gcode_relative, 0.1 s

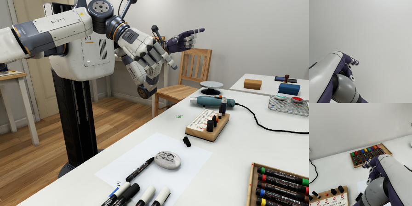R 589 -143 263, 35 61 -71, 87 -50 0, 72, tips 15 -12 123, 15 106 124, 6 44 74, -10 41 66, -21 39 60. L 557 100 335, 66 -75 12, -67 -65 -36, 72, tips 15 12 123, 15 -106 124, 6 -44 75, -10 -40 66, -21 -39 60. Base. Camera 883 -632 350, -52 78 -35, 83 55 0

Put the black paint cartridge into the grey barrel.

T1 G91 G1 X0.0 Y0.0 Z0.0 A0.0 B0.0 C0.0 S71.7
T2 G91 G1 X0.0 Y0.0 Z0.0 A0.0 B0.0 C0.0 S71.5
M100 (base) 0.0 28.5 0.0
